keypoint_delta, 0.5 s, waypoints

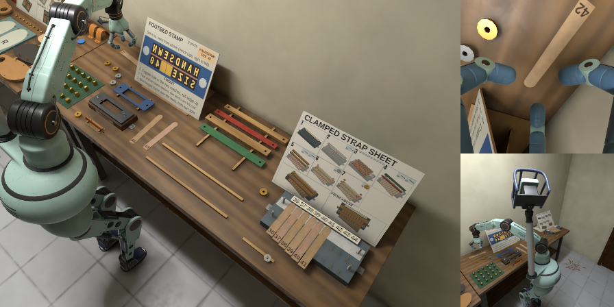R -511 1032 1466, 1 100 0, 70 -1 72, 48, tips 0 -32 133, 27 16 133, -27 16 133. Base. Camera 1954, 0 79 61, 100 0 0

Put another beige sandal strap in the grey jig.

R516564523495500500504499503t500500500i499499500m500500500 B500500500
